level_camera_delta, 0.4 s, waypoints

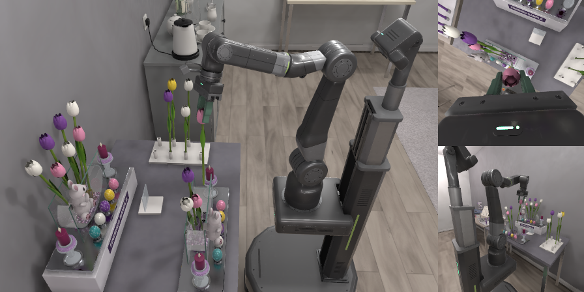R -62 672 951, -21 93 -29, -45 18 88, 37. Base. Camera 1123, -1 64 77, 100 1 0

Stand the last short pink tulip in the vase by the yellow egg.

R497602471498500499498 B500500500
